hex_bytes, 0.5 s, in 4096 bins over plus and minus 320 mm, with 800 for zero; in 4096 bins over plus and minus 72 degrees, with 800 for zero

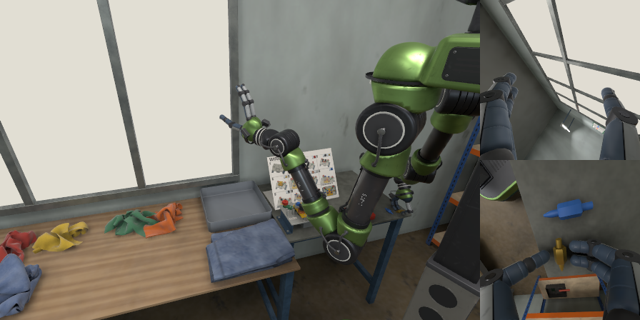R 880 921 1154, 1 100 -5, -19 5 98, 26, tips 0 -22 129, 12 21 131, -12 21 131. L -30 234 880, -58 -62 53, -46 79 41, 126, tips 0 75 145, 12 -74 147, -12 -74 147. Base. Camera 924, 0 45 89, 100 1 0

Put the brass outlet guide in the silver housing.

7FC7FF80480680680FFFF80083F7DF8007D17EB8007D17EA7FD7FF7FF800800800000800800800800800800800800800800800800
